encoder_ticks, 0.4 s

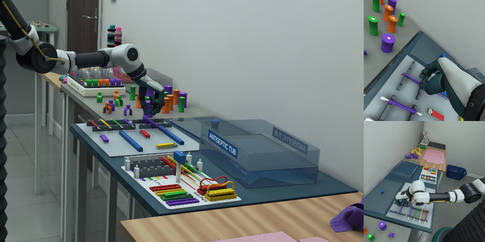R joints 29 0 62 -15 -58 26, 602 -267 56, -2 1 -100, 93 -37 -2, 8, tips 15 35 124, 24 58 126, 6 58 125, -10 40 66, -22 39 60. Torso joints 448. Base. Camera -820 -1747 542, 71 66 -24, 69 -72 6
2382,2049,2755,1881,1385,2339,8,15,35,124,24,58,126,6,58,125,-10,40,66,-22,39,60,448,0,0,2048

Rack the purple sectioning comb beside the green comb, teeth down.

2383,2049,2724,1876,1414,2348,12,15,33,124,24,60,125,6,60,125,-10,40,66,-21,39,60,448,0,0,2048
